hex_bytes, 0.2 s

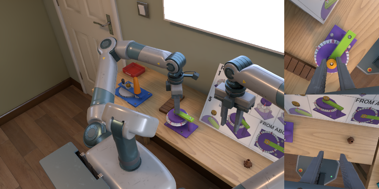R 254 745 677, 0 100 0, 70 0 -72, 42. L 73 839 891, 0 100 0, -5 0 -100, 24. Camera 944, -7 63 77, 99 11 0

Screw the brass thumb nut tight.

800800800800800800ACB800800800800800800B23
